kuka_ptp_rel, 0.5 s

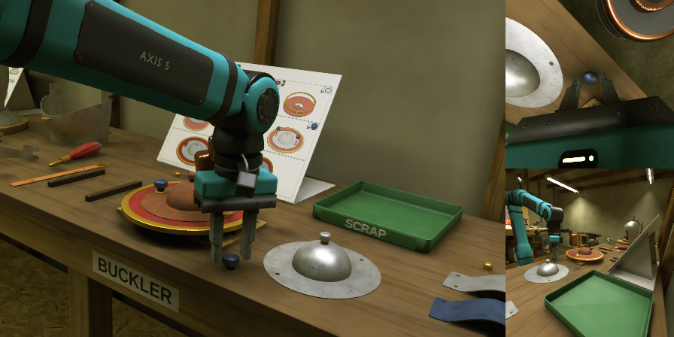R joints -15 -18 125 0 73 -59, 445 106 27, 0 0 -100, -96 27 0, 35. Camera 58 -403 342, 61 74 -28, 79 -61 7

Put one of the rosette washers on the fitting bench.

PTP_REL {A1 -6.80, A2 5.46, A3 -9.76, A4 -0.07, A5 4.38, A6 28.06}
